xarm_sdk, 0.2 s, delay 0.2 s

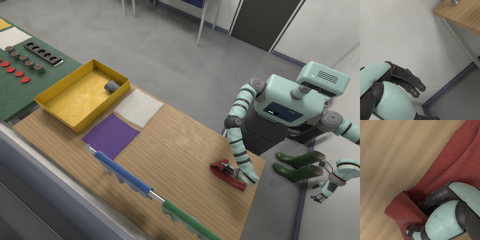R 537 -181 838, -32 -88 -35, 11 33 -94, 11, tips 12 29 104, 17 52 105, 3 53 106. L 493 270 972, 0 -1 -100, -100 0 0, 40, tips 13 -13 104, 18 -66 105, 3 -66 105. Base. Camera 968 -366 1832, -50 -17 -85, -46 88 10
right.set_servo_cartesian([537.1, -181.3, 838.5, -110.6, -0.2, 160.3])
right.set_gripper_position(118)
right.move_thumb(12.2, 28.7, 104.2)
right.move_index(17.4, 52.4, 105.2)
right.move_middle(3.4, 52.6, 105.7)
left.set_servo_cartesian([492.6, 270.2, 972.0, 179.9, -0.4, -89.8])
left.set_gripper_position(424)
left.move_thumb(12.5, -13.4, 104.1)
left.move_index(17.9, -66.1, 105.1)
left.move_middle(3.2, -66.2, 104.9)
base.move(0.0, 0.0, 0.0)

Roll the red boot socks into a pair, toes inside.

right.set_servo_cartesian([540.6, -176.8, 833.2, -120.6, -0.3, 160.1])
right.set_gripper_position(134)
right.move_thumb(12.3, 26.7, 104.2)
right.move_index(17.4, 51.9, 105.1)
right.move_middle(3.4, 53.5, 104.7)
left.set_servo_cartesian([492.8, 270.1, 971.9, 179.9, -0.4, -89.8])
left.set_gripper_position(427)
left.move_thumb(12.9, -12.6, 103.9)
left.move_index(17.9, -66.0, 105.1)
left.move_middle(3.2, -66.1, 104.8)
